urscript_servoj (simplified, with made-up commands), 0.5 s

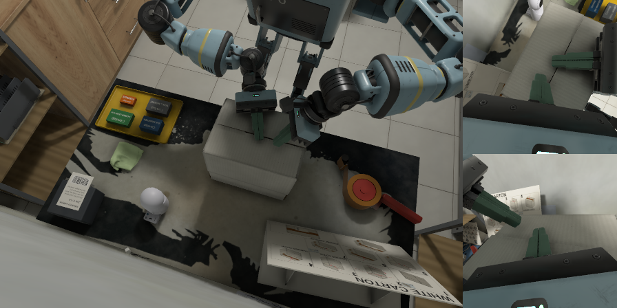R joints 96 15 -94 109 -2 -64 86, 545 97 1006, 84 49 -26, 50 -86 0, 0. L joints 118 49 -92 108 87 -60 -8, 551 154 1031, 36 -39 -85, -90 -40 -20, 0. Torso joints 441. Base. Camera 901 200 1727, -35 -19 -92, -43 90 -2
right: servoj([1.6826, 0.2684, -1.6426, 1.9000, -0.0416, -1.1252, 1.4993])
right: rq_move(254)
left: servoj([2.0576, 0.8556, -1.5974, 1.8855, 1.5164, -1.0435, -0.1436])
left: rq_move(255)
set_torso([0.441])
set_base([0.000, 0.000, 0.0000])

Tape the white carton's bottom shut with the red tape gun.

right: servoj([1.6774, 0.2675, -1.6521, 1.8839, -0.0179, -1.1227, 1.4952])
right: rq_move(243)
left: servoj([2.0433, 1.1293, -1.5271, 1.8111, 1.8268, -1.2018, -0.6998])
left: rq_move(116)
set_base([0.000, 0.000, -0.0001])
